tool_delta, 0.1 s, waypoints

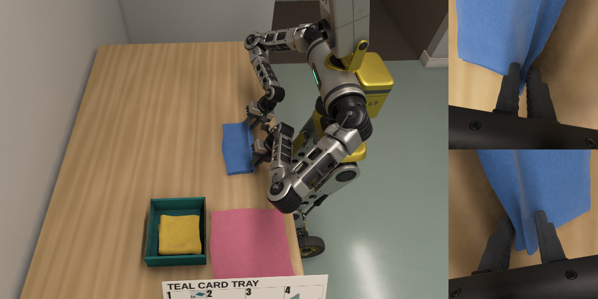R 108 1099 987, -45 89 -1, -89 -45 -6, 27. L 120 1098 781, -45 89 -3, 89 45 5, 10. Base. Camera 1128, 0 79 61, 100 0 0

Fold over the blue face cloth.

R499503481510501500513 L499498481499500500530 B500500500
